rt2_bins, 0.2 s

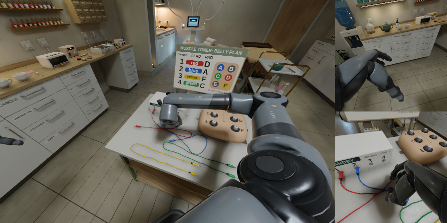R 530 -254 80, 44 24 -87, 2 -97 -25, 9, tips 17 28 107, 26 64 109, 6 44 75, -13 40 66. L 580 364 265, 40 -27 -88, -64 -77 -6, 71, tips 17 13 122, 29 -105 124, 6 -44 75, -13 -40 67. Base. Head -27 42. Camera 125 -38 594, 66 -34 -67, -45 -89 0

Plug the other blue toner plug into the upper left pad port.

0 116 128 128 122 131 156 230 128 128 128 128 128 128 128 128 128 128 128 128 128 128 128 128 128 128 66 128 128 128 128 128 128 128 128 128 128 128 128 128 128 128 128 128
